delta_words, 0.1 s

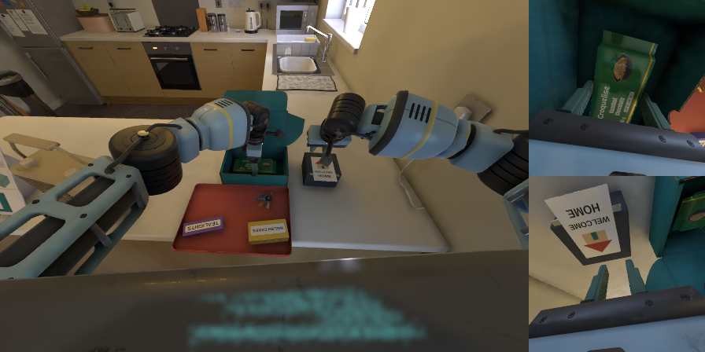R 183 389 461, 2 87 49, -100 0 5, 30. L -33 483 478, -2 100 1, -5 1 -100, 75. Base. Head -3 49. Camera 525, 0 75 66, 100 0 0

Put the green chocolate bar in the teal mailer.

R right 0 L down 20 near 1 tipaway 0 close 3 B500500500
